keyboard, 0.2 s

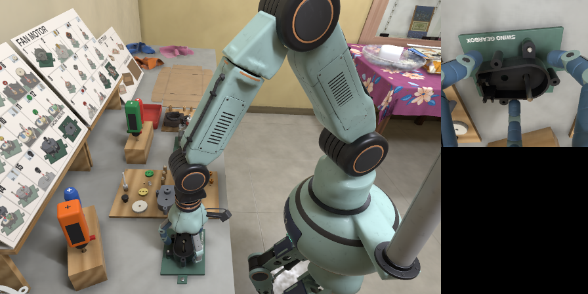R -37 632 423, 0 100 -1, -53 -1 -85, 85, tips 0 -50 146, 44 25 146, -44 25 147. Base. Camera 671, 5 60 80, 100 -8 0

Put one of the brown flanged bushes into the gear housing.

> r13 x1
